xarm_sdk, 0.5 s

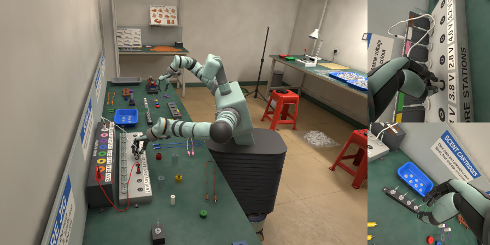R 526 -132 214, 0 0 -100, 99 14 0, 21, tips 13 22 104, 20 56 105, 5 56 105. L 578 386 61, 26 34 -90, -89 45 -9, 4, tips 12 -30 104, 22 -46 106, 6 -46 106. Base. Camera 325 1381 747, 3 -89 -45, -100 -6 5
right.set_servo_cartesian([526.1, -132.1, 213.6, 179.9, -0.1, 97.8])
right.set_gripper_position(226)
right.move_thumb(12.5, 22.1, 104.1)
right.move_index(19.7, 56.3, 105.4)
right.move_middle(5.3, 56.0, 105.2)
left.set_servo_cartesian([578.1, 386.0, 61.4, -174.6, 25.0, -114.6])
left.set_gripper_position(40)
left.move_thumb(11.9, -29.7, 104.1)
left.move_index(22.0, -46.2, 106.4)
left.move_middle(5.7, -45.9, 105.6)
base.move(0.0, 0.0, 0.0)

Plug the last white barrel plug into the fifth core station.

right.set_servo_cartesian([525.9, -132.1, 213.4, 179.9, -0.1, 97.8])
right.set_gripper_position(229)
right.move_thumb(12.6, 21.4, 104.1)
right.move_index(19.7, 56.8, 105.4)
right.move_middle(5.2, 55.7, 105.2)
left.set_servo_cartesian([577.5, 385.6, 62.3, -174.6, 25.1, -114.6])
left.set_gripper_position(151)
left.move_thumb(12.9, -23.6, 104.6)
left.move_index(20.8, -54.9, 105.9)
left.move_middle(5.6, -55.1, 105.1)
